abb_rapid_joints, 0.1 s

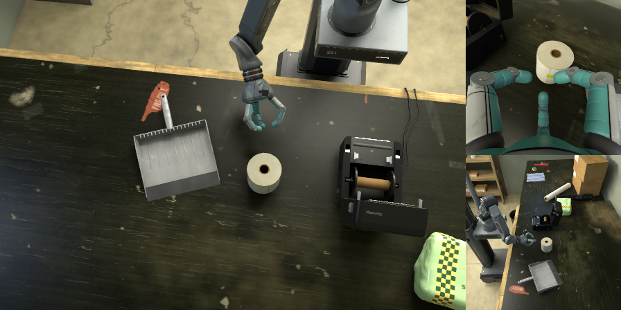R joints 50 39 119 76 66 -61, 534 -245 142, 80 33 -49, 18 -93 -33, 38, tips 0 -28 133, 23 13 132, -23 13 132. Torso joints 520. Camera 987 -227 1226, -31 -9 -95, -14 99 -5
MoveAbsJ [50.3,39.4,119.2,75.9,66.1,-60.8], vmax, fine, tool0;
g_MoveTo 37.5;
Set_thumb [0.0,-27.8,133.2];
Set_index [22.7,12.9,132.4];
Set_middle [-22.8,13.1,132.4];
Set_torso [520.2];

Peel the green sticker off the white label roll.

MoveAbsJ [49.7,40.5,118.7,81.0,60.3,-54.5], vmax, fine, tool0;
g_MoveTo 30.9;
Set_thumb [0.0,-30.8,134.2];
Set_index [21.7,12.9,132.4];
Set_middle [-21.8,13.1,132.4];
